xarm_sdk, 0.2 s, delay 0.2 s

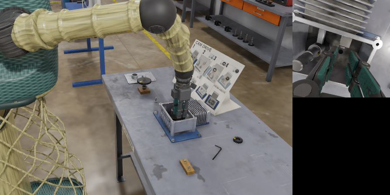R 734 -195 956, 0 0 -100, 8 -100 0, 27. Base. Camera 260 -1306 1757, 22 83 -52, 97 -25 3
arm.set_servo_cartesian([733.9, -195.3, 955.9, -179.9, 0.0, 4.9])
arm.set_gripper_position(208)
base.move(0.0, 0.0, 0.0)

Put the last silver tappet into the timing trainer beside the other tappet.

arm.set_servo_cartesian([723.2, -150.7, 1031.6, -179.9, -7.1, 1.3])
arm.set_gripper_position(246)
base.move(0.2, 0.0, 0.0)
